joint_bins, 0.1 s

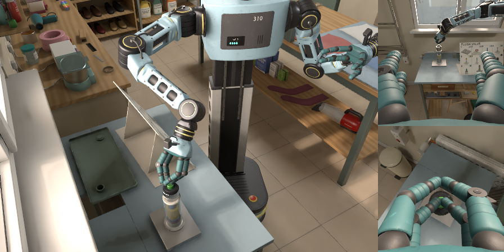R joints 90 48 -106 92 -135 72 4, 623 -329 263, 54 -40 -74, -59 -81 1, 0, tips 19 -6 132, 19 7 132, -19 6 132, -19 -7 132. L joints -11 20 50 130 -60 96 -137, 331 272 450, 40 -92 -7, -92 -40 -2, 112, tips 19 66 131, 19 -66 131, -19 -66 131, -19 66 131. Torso joints 814. Base. Camera 1267 -291 1015, -76 4 -65, 8 100 -3

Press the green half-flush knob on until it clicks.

126 127 128 127 127 127 129 0 128 126 130 128 132 130 128 132 130 128 124 130 128 128 128 128 128 128 128 255 128 128 128 128 128 128 128 128 128 128 128 128 128 128 128 128
